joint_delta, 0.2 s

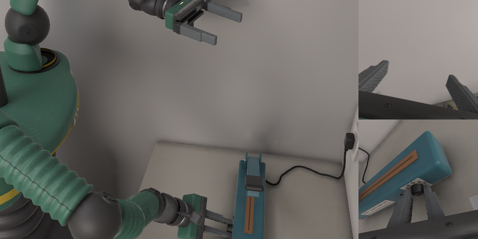R joints 33 109 48 97 -10 -48 149, 580 -23 34, 75 28 -60, -10 -84 -53, 23. L joints 18 18 -8 135 119 74 18, 557 185 519, 84 -54 -7, -54 -83 -12, 110. Torso joints 912. Camera 483 -903 1018, -3 81 -58, 100 4 1

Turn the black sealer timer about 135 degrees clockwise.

R537535517492463526495511 L500505500499502503496500 T502
